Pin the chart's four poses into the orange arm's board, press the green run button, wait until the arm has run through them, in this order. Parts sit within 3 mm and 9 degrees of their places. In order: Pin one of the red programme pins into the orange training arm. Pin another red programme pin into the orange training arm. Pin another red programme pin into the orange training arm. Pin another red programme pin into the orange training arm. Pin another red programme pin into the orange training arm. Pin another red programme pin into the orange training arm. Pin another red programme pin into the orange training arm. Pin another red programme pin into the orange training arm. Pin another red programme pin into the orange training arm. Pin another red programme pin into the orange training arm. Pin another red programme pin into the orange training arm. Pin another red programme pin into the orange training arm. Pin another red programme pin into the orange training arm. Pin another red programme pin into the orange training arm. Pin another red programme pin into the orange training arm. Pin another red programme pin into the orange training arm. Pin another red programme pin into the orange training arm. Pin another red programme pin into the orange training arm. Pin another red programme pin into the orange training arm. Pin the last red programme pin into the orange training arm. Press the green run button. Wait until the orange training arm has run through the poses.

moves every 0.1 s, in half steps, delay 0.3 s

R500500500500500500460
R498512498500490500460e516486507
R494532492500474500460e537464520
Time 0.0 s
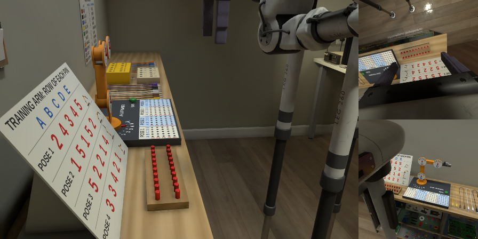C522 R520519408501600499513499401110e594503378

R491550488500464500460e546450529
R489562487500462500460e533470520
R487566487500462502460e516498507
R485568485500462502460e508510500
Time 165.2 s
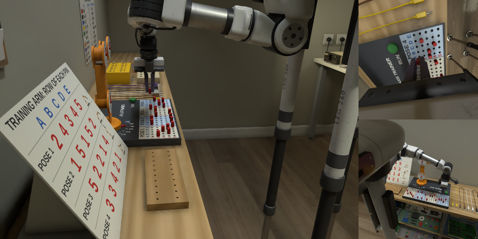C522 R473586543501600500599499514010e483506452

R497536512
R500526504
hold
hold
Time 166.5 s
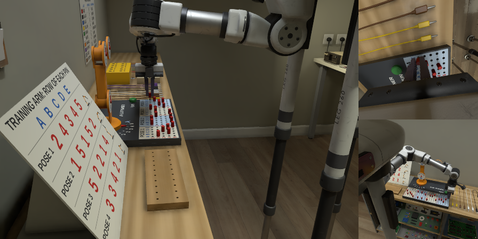C522 R472595554500600500599500513010e481513466

hold
R500502500498500500515
R500502500498500500513
R500502500500500500500
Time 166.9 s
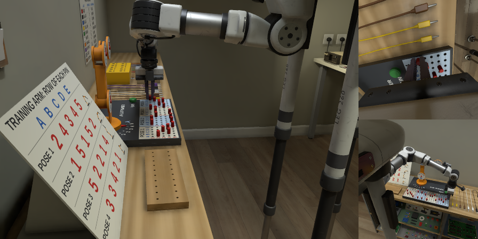C522 R472598554500600501599500514010e481514467

hold
hold
hold
R500488500
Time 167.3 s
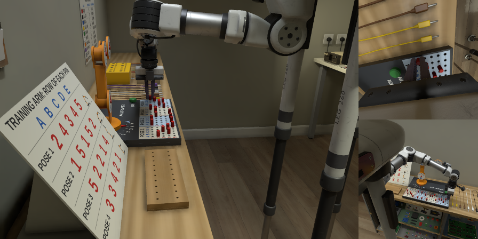C522 R472598554500600500599500514016e481514467

R500468500
R488460495
R467468484
R453482477500500504477
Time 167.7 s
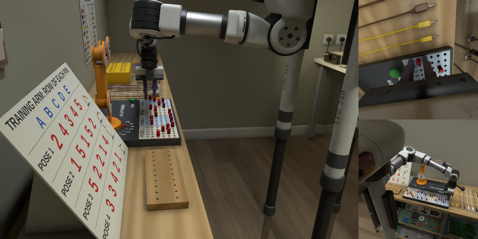C522 R472597554500600500599500514023e481514467

R455494479499500512500
R455500479497500516500
R451500477497500518500
R455502479499500516500
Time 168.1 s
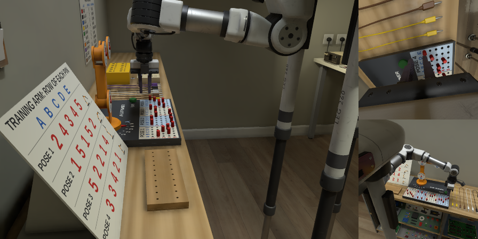C522 R466590551499600500599501513023e481510464

R475504487
R492504496
hold
hold
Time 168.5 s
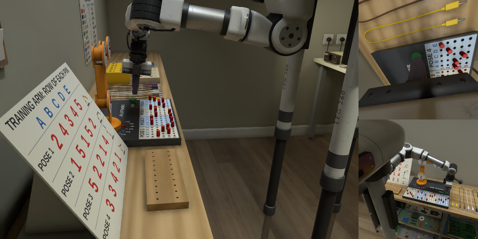C522 R456591546487599499598513513000e482508461

hold
R502512500
R502526500
R500528500
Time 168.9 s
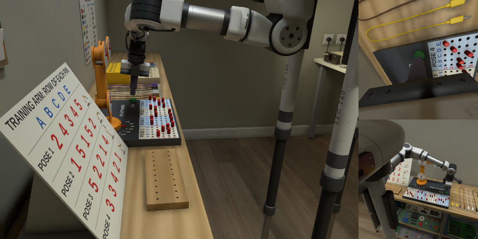C522 R455591546486599499598514513000e482508461

R500522500
hold
hold
R500482500
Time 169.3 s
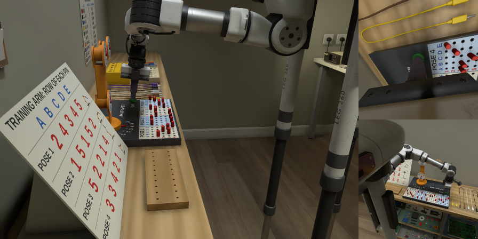C522 R455595546486599499598514513000e481510462

R504456496
R516444469
R533450440
R541464419
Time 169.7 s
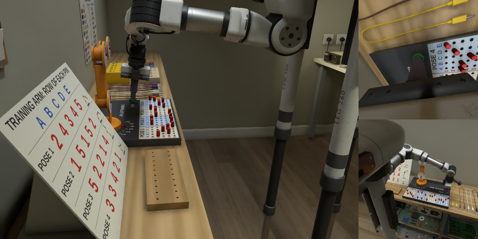C522 R455593546486599499598514513000e481510461

R547474411
R551478407
R553480405500500498540
R553480405500500496540
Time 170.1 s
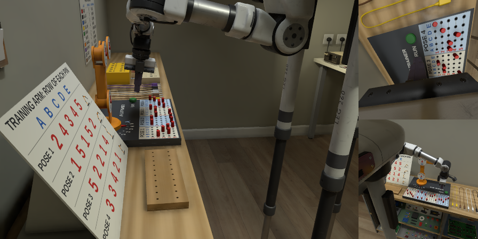C522 R462584533486599499598515513000e484502449

R553482407500500492540e540506399
R551480407500500492540e546516397
R551480407500500492540
R553480407500500492540
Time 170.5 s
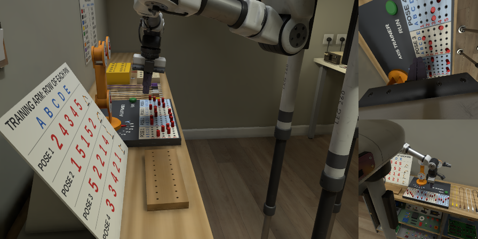C522 R473580513487599499598513513007e492495430

R553480407502500492540
R551480405502500494540
R551480405500500494538
R551480407500500492500
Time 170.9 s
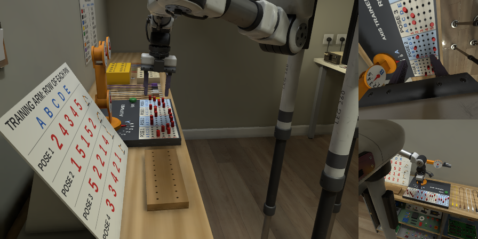C522 R484576493492600499599508513065e504495409

R551482409500500492500
R542486425500500494500
R529490446500500494500
R514494473
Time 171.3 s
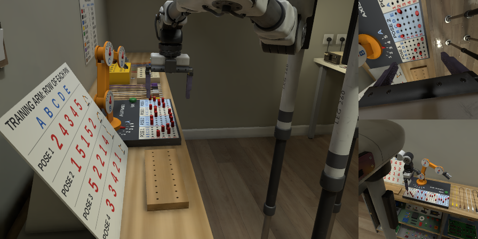C522 R495571473496600500599504513110e525493391

R505498490
hold
hold
hold
